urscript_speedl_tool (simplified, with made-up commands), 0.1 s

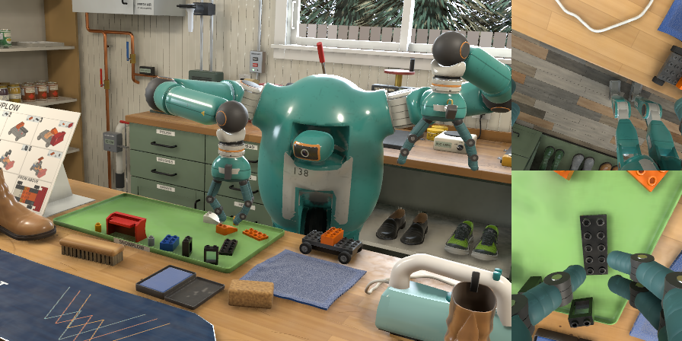R -43 454 1252, 1 100 1, 99 0 -13, 17, tips 0 -18 146, 12 17 147, -12 17 147. L 403 286 1185, 1 100 0, -99 1 17, 126, tips 0 75 145, 12 -74 147, -12 -74 147. Base. Camera 541, 1 26 96, 100 -4 0

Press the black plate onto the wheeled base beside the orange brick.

right: speedl(in_tool([-0.032, -0.006, 0.083, 0.00, 0.00, 0.00]), a=5)
right: rq_move(219)
right: set_thumb([0.000, 0.000, 0.000])
right: set_index([0.000, 0.000, 0.000])
right: set_middle([0.000, 0.000, 0.000])
left: speedl(in_tool([0.000, 0.000, 0.000, 0.00, 0.00, 0.00]), a=5)
left: rq_move(0)
left: set_thumb([0.000, 0.000, 0.000])
left: set_index([0.000, 0.000, 0.000])
left: set_middle([0.000, 0.000, 0.000])
set_base([0.000, 0.000, 0.00])
